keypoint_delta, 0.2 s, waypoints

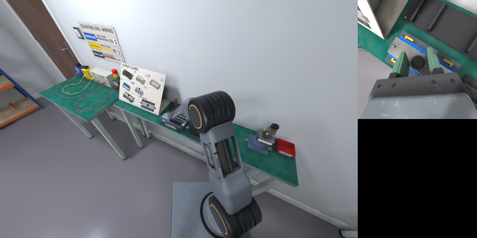R -36 604 573, -14 68 72, 98 -1 20, 43. Base. Camera 667, 0 74 67, 100 0 0

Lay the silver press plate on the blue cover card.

R500500500493501498507500501 B500500500
